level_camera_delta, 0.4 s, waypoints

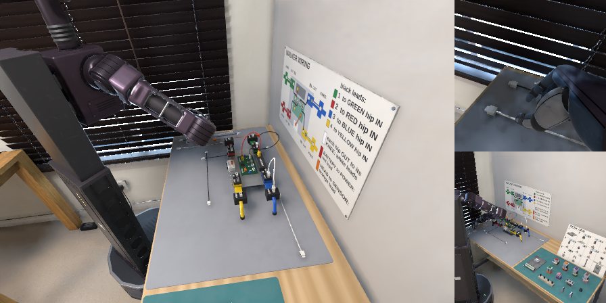R -258 597 923, -52 86 2, -5 -6 100, 12, tips 13 22 105, 13 56 105, 6 36 62, -8 34 56, -18 33 50. Base. Camera 646, -5 60 80, 100 8 0

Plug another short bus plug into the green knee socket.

R454533494492494518499t500500500i500500500m500500500r500500500l500500500 B500500500
